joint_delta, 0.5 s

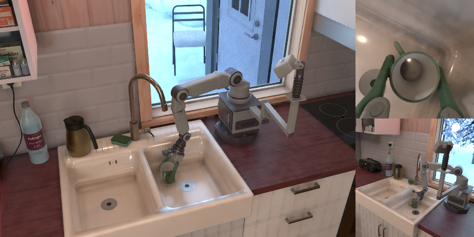R joints -11 87 105 0 -42 0, 422 83 57, 49 10 -87, 19 -98 0, 90. Camera 798 1517 1303, -25 -81 -53, -95 30 -2

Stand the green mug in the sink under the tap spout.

R499502498502500499510
